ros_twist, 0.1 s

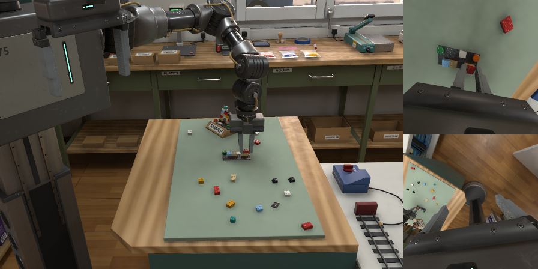R 456 -39 1362, 0 0 -100, 0 -100 0, 110. L 289 571 908, 1 0 -100, 73 69 1, 22. Base. Camera 970 -315 1545, -63 63 -46, 72 70 -3

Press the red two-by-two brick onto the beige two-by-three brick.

right_twist: {linear: {x: 0.000, y: 0.000, z: 0.000}, angular: {x: 0.00, y: 0.00, z: 0.00}}
right_gripper: {position: 0.110}
left_twist: {linear: {x: 0.000, y: 0.001, z: 0.021}, angular: {x: 0.00, y: 0.00, z: 0.00}}
left_gripper: {position: 0.030}
cmd_vel: {linear: {x: 0.000, y: 0.000}, angular: {z: 0.00}}
